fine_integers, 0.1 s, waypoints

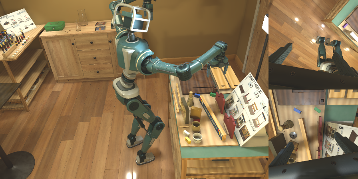R 431 -481 1094, 1 3 -100, 97 -23 0, 110. L 332 334 1273, 0 0 -100, 0 -100 0, 110. Base. Camera -564 -1525 2014, 28 75 -59, 91 -41 -9
43091,-48147,109420,-24424,-19405,-390,11000,33235,33379,127345,31414,7,7,11000,0,0,0

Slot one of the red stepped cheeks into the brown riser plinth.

40705,-51644,107118,-26093,-17314,-1,11000,33249,33424,127309,31415,8,9,11000,58,12,7
